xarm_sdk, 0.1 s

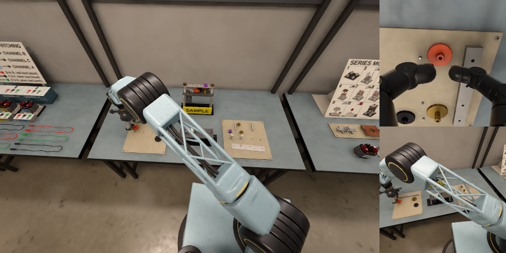R 562 702 920, 7 1 -100, 99 12 8, 16, tips 0 -21 158, 30 125 157, 0 18 160, -30 125 157. Base. Camera 11 216 1791, 56 10 -82, 17 -98 0
arm.set_servo_cartesian([561.7, 702.3, 920.3, 175.7, 0.0, 97.0])
arm.set_gripper_position(90)
arm.move_thumb(0.0, -21.2, 157.9)
arm.move_index(30.3, 124.7, 157.1)
arm.move_middle(0.0, 18.2, 160.3)
arm.move_ring(-30.3, 125.0, 156.5)
base.move(0.0, 0.0, 0.0)

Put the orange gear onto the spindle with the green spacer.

arm.set_servo_cartesian([560.8, 702.5, 910.9, 175.7, 0.0, 97.0])
arm.set_gripper_position(91)
arm.move_thumb(0.0, -21.4, 157.9)
arm.move_index(30.3, 124.7, 157.2)
arm.move_middle(0.0, 18.3, 160.3)
arm.move_ring(-30.3, 125.7, 155.7)
